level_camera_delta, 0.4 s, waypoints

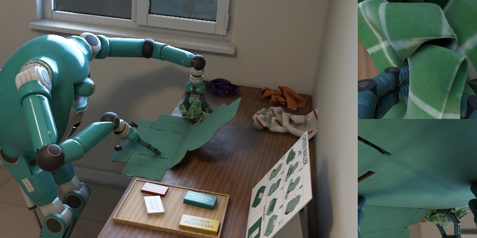R -71 949 1822, 56 63 53, -66 -4 75, 126, tips 0 -75 146, 12 74 147, -12 74 147. L 133 938 2171, 0 100 -1, 98 0 -22, 14, tips 0 20 145, 12 -11 146, -12 -11 147. Base. Camera 1787, 3 41 91, 100 -7 0

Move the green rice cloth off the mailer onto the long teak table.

R499510502502499504491t500507502i500500499m500500500 L501501500500500500486t500491497i500508497m500509497
